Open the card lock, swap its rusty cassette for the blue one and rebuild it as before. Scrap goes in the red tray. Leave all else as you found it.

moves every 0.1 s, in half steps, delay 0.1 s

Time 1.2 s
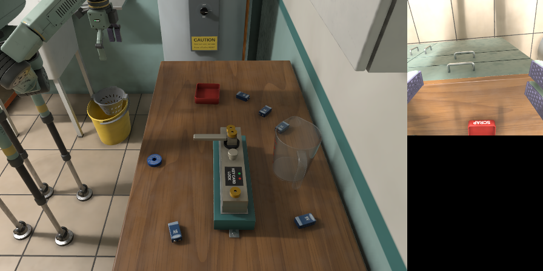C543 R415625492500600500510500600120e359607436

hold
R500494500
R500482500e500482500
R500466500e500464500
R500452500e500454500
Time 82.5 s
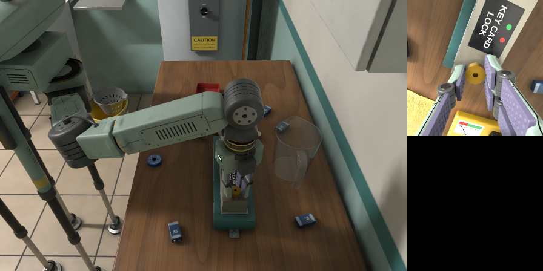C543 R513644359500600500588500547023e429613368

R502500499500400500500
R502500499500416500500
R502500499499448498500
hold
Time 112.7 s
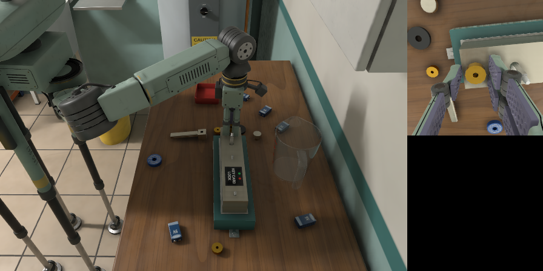C543 R514644415500600500478500402034e435601377

R500500500500614500500e501508497
R500498500500614500500e500498500
R500500500500616500500e500500500
R500500500500614500500e498498501
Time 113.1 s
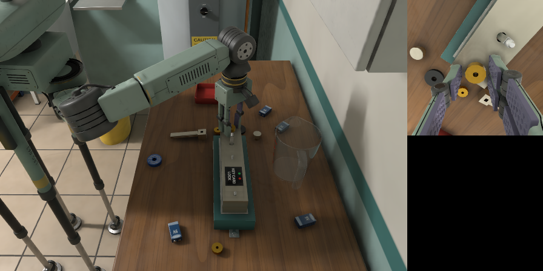C543 R514644415500600500413500450033e435602377

R500502500500610500500e502504499
R500500500500592500500e503506497
R500500500500570500487
hold
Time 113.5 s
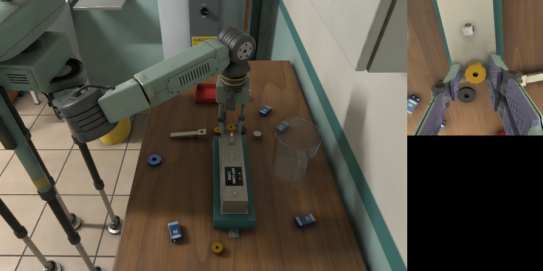C543 R514644415500600500402500521033e435602377

R500500500500494500500
R500500500500444500500
R500500500500406500500
R500500500500390500500
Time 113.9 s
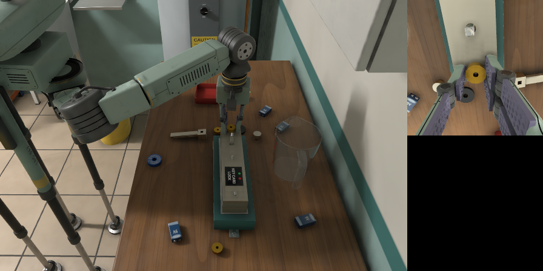C543 R514644415500600500400500503024e435603376

R500500500500388500496e515536493
R500500500500388500500
R500500500500386500500
R500500500500388500500e502502499
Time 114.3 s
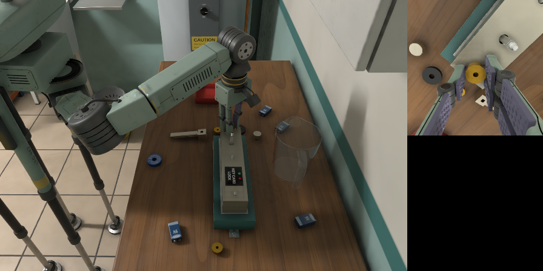C543 R514644415500600500430500429023e438610375

R500500500500388500500
R500500500500386500500e502504499
R502500499500384500500e498496501
R502500499499388498500
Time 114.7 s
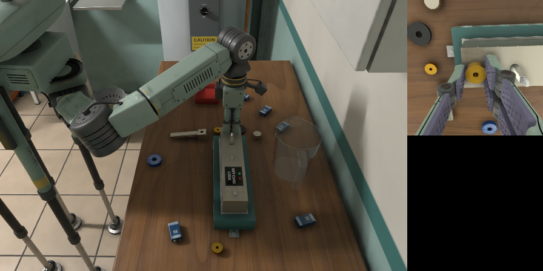C543 R514644415500600500506500400023e439611375

R502500499499388498500e497498499
R502500499500386500500e499492503
R502500499500388500500
R502500499500386500500e498498501
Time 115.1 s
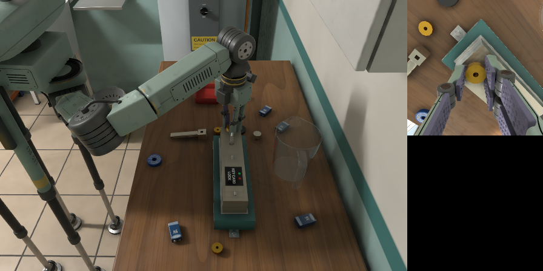C543 R514644415500600500577500436023e438610375

R502500499500384500500
R502500499500384500500e502504499
R503500501500386500500e498494501
R503500501502386499500
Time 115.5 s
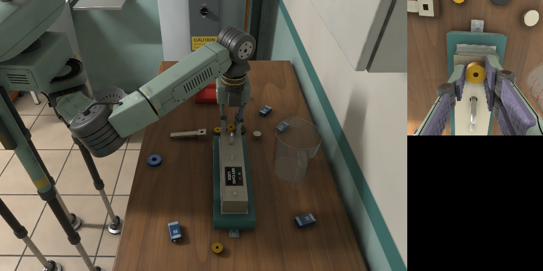C543 R514644415500600500599500515023e439611375

R503500501502386499500e498498501
R503500501500386500500e496494501
R503500501499388498500
R503500501500388500500e498498501
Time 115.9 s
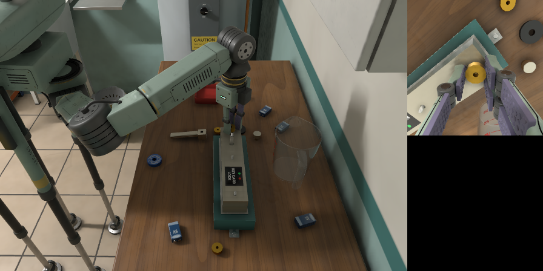C543 R514644415500600500555500583023e438610375

R503500501500388500500e498496501
R501500502502402499500
R501500502502420499500
R501500502500452500500
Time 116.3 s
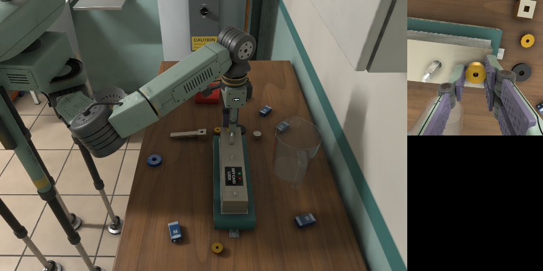C543 R514644415500600500482500598023e439611375

R501500502500482500500
hold
hold
R501500502500514500510
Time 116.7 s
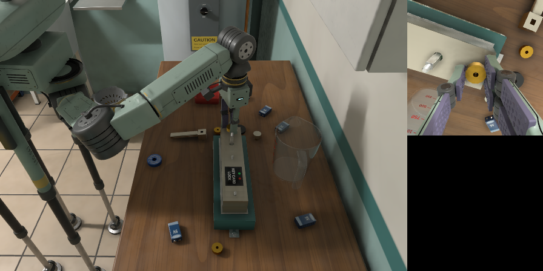C543 R514644415500600500468500595023e440613375

R501500502500534500500
R501500502502566499500
R500500500500596500500
R499500498500610500500
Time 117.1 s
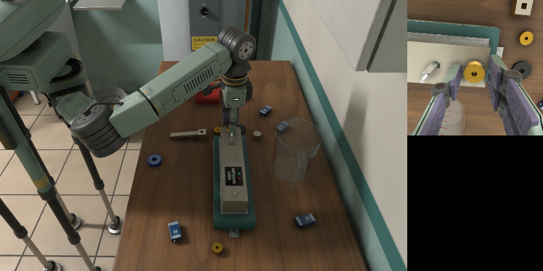C543 R514644416500600500502500600034e439611375

R500500500500614500500e483466505
R500500500500614500500
R500498500500614500500
R500498500500614500500
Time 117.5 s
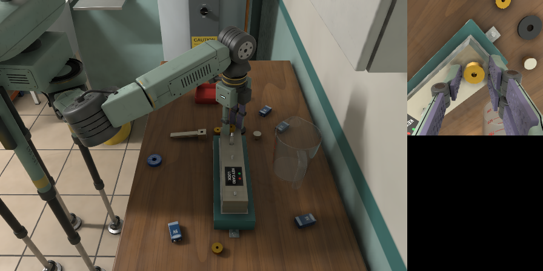C543 R514644415500600500576500565034e436605376

R500500500500614500500e492490502
R500500500502612499500
R500502500502614499500e501506496
R499500498500612500500e501504497
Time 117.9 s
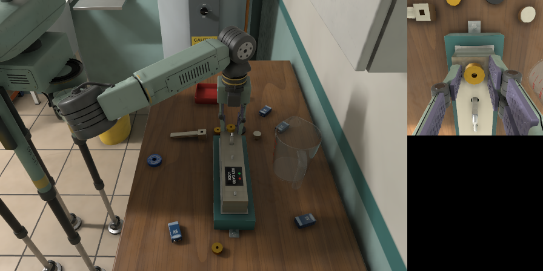C543 R514644415500600500599500487034e435601377

R500500500500614500500e503510497
R500500500500612500500
R501500502500612500500e500498500
R500498500500612500500e502500499
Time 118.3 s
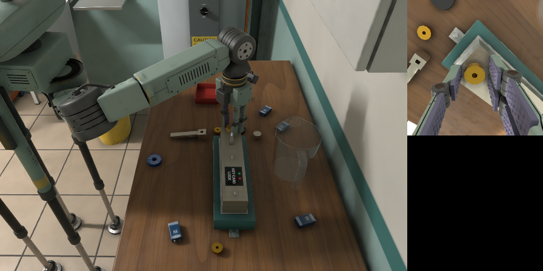C543 R514644415500600500558500418034e435601377

R500500500500614500500e504506499
R500502500500612500500e500502500
R500500500500612500500e499496503
R500500500500614500500e500500500
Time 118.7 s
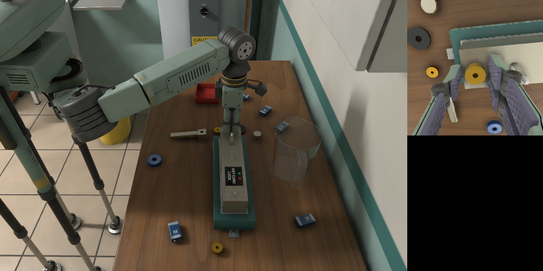C543 R514644415500600500478500402034e435602377

R500500500500612500500
R500500500500614500500e502502499
R500498500500612500500
R500500500500614500500e503508497
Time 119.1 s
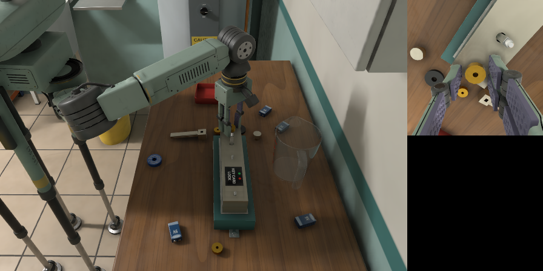C543 R514644415500600500413500451034e435601377

R500500500500610500500
R500502500500594500500e496496501
R500500500500572500487e503510497
R500500500500530500500
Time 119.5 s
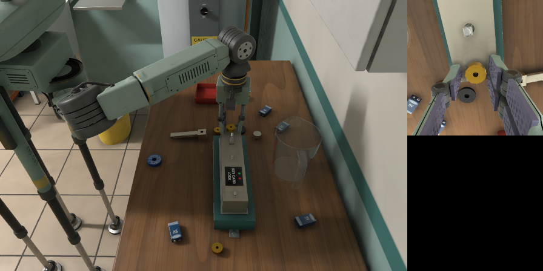C543 R514644415500600500402500522034e434600377

R500500500500492500500
R500500500500446500500
R500498500500408500500
R500498500500390500500e515534493
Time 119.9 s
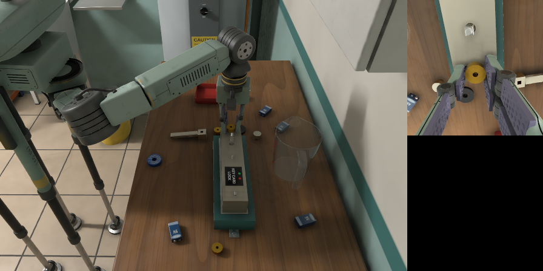C543 R514644415500600500400500504024e436604376

R500498500500386500496
R500498500500388500500
R502498499500388500500e506510498
R502498499500386500500e500500500
